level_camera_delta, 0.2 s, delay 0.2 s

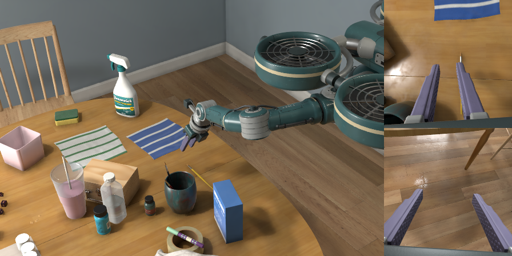R 444 1113 1703, -71 70 -4, -17 -12 98, 80. L -76 1117 1508, -32 86 38, 79 2 62, 26. Camera 1255, -3 57 82, 100 5 0

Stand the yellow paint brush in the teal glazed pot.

R500500500500500500500 L503574546495510494500
